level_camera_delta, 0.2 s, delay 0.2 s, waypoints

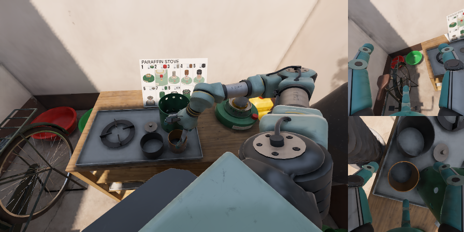R 21 531 364, -34 94 1, 4 0 100, 128, tips 0 -72 147, 62 36 147, -62 36 147. L -522 122 83, -23 35 91, 96 -5 26, 142, tips 0 82 147, 71 -41 147, -71 -41 147. Base. Head -38 49. Camera 1515, 0 75 66, 100 0 0

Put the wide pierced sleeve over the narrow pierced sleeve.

R500513502500501500489t500508500i496498500m505498500 L500500500500501500500 B500500500 E500500
